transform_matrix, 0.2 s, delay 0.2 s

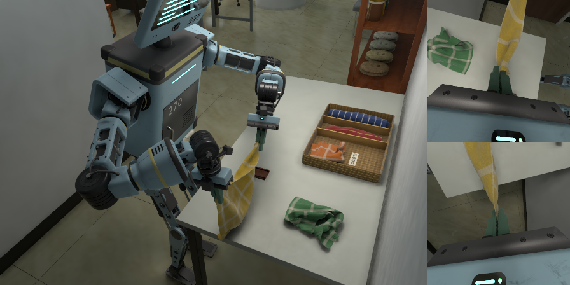R 424 -335 1040, 13 6 -99, 99 0 13, 2. L 432 -20 1018, 8 -59 -80, -100 -4 -7, 2. Base. Camera 809 -987 1825, -41 69 -60, 88 46 -7
right matrix: -0.009 0.992 0.125 0.424 0.998 0.001 0.058 -0.335 0.057 0.126 -0.990 1.040; gripper: 0.002
left matrix: -0.012 -0.997 0.083 0.432 -0.805 -0.039 -0.592 -0.020 0.594 -0.074 -0.801 1.018; gripper: 0.002
base: 0.000 0.000 0.000

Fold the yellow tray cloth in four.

right matrix: -0.008 0.994 0.111 0.390 0.997 0.000 0.071 -0.335 0.070 0.111 -0.991 1.064; gripper: 0.000
left matrix: -0.010 -0.998 0.058 0.397 -0.798 -0.027 -0.602 -0.021 0.603 -0.052 -0.796 1.042; gripper: 0.000
